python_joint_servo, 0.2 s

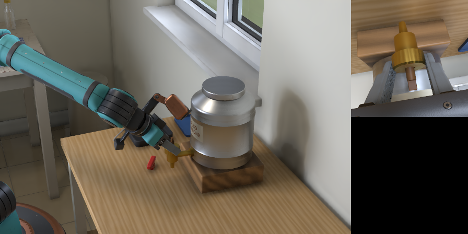R joints 23 -6 112 44 53 -73, 680 -126 964, 59 35 -72, -50 87 1, 42. Camera 767 -1520 1843, -5 87 -49, 100 5 -1
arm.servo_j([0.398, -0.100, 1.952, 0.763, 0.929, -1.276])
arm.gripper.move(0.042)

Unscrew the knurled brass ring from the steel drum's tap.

arm.servo_j([0.453, 0.015, 1.838, 0.817, 1.290, -1.696])
arm.gripper.move(0.032)
